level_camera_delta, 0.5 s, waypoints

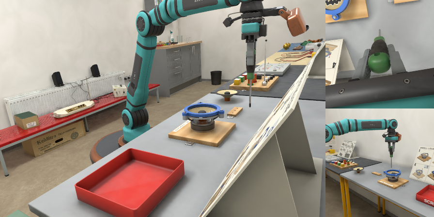R 292 112 824, 1 100 0, 46 -1 89, 31. Camera 346, -2 30 95, 100 8 0

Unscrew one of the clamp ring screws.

R458470475500621500490
